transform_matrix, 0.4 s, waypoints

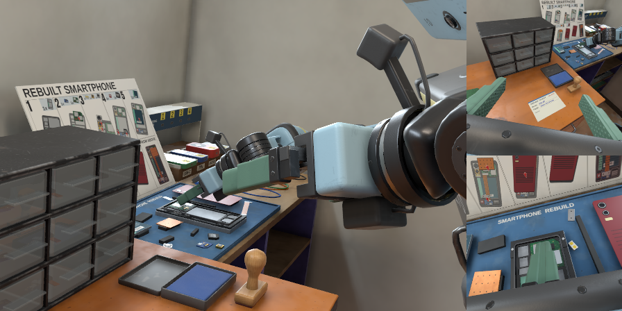R 642 -216 39, 75 -16 -64, -21 -98 0, 0. L 369 446 288, 64 -64 -42, -74 -66 -13, 110. Base. Camera 340 923 419, 17 -96 -22, -97 -20 10
right matrix: 0.629 -0.205 0.750 0.642 -0.133 -0.979 -0.156 -0.216 0.766 -0.002 -0.643 0.039; gripper: 0.000
left matrix: 0.198 -0.739 0.644 0.369 -0.392 -0.662 -0.639 0.446 0.899 -0.126 -0.420 0.288; gripper: 0.110
base: 0.000 0.000 0.000

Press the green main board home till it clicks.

right matrix: 0.655 -0.206 0.727 0.640 -0.134 -0.978 -0.157 -0.219 0.744 0.005 -0.669 0.018
left matrix: 0.199 -0.739 0.644 0.371 -0.392 -0.662 -0.638 0.446 0.898 -0.125 -0.422 0.288
